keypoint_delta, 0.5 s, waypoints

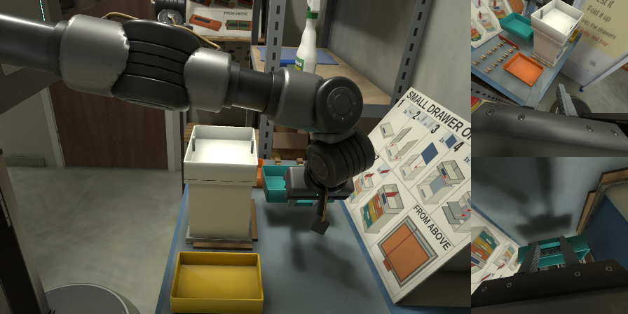R 154 389 572, -4 79 61, -100 0 -6, 39. L -119 269 864, 28 67 -69, -93 0 -37, 29. Base. Camera 1332, 2 46 89, 100 -4 0

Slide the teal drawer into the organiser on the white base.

R493374515479488510556493514 L500500500 B500500500
